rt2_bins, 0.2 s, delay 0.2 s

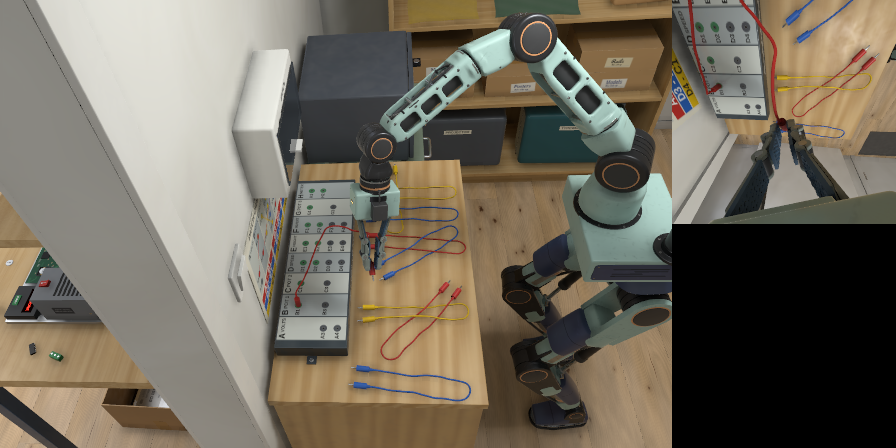R 576 173 980, 7 34 -94, -96 -25 -16, 12. Base. Camera 506 942 2005, 12 -65 -75, -99 -7 -10

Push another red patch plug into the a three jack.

0 151 145 122 85 117 137 255 128 128 128
